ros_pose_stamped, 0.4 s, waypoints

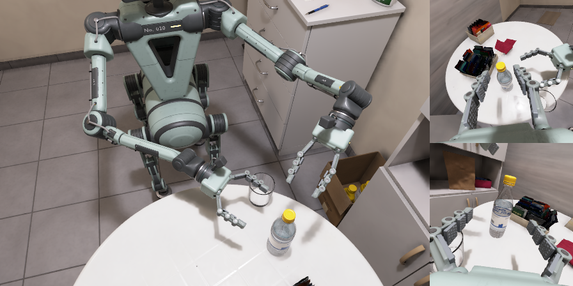R 795 144 865, 72 67 -17, 68 -73 0, 116. L 818 246 989, 52 -63 -57, -77 -63 -1, 56. Camera 1163 -56 1659, -61 14 -78, 23 97 -1
right_pose: {position: {x: 0.7948, y: 0.1435, z: 0.8653}, orientation: {x: -0.713, y: -0.279, z: -0.598, w: 0.237}}
right_gripper: {position: 0.1160}
left_pose: {position: {x: 0.8176, y: 0.2461, z: 0.9893}, orientation: {x: 0.800, y: -0.380, z: 0.420, w: 0.196}}
left_gripper: {position: 0.0564}

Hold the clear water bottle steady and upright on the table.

right_pose: {position: {x: 0.8025, y: 0.1484, z: 0.8607}, orientation: {x: -0.716, y: -0.272, z: -0.600, w: 0.229}}
left_pose: {position: {x: 0.8244, y: 0.2444, z: 0.9823}, orientation: {x: 0.804, y: -0.376, z: 0.418, w: 0.195}}
